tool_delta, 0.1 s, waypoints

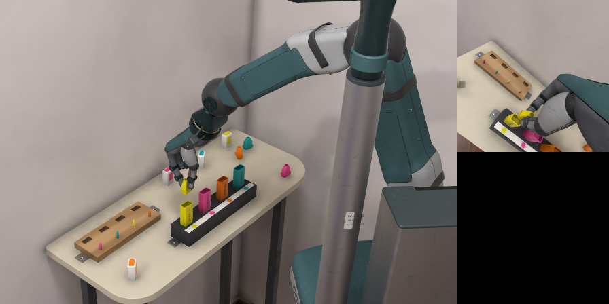R -59 937 1268, 14 98 -17, -76 21 62, 1, tips 15 36 124, 16 59 126, 6 45 63. Base. Camera 1083, 2 56 83, 100 -3 0

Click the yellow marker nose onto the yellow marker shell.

R501502525496502501499t501512496i502487496m500499501 B500500500
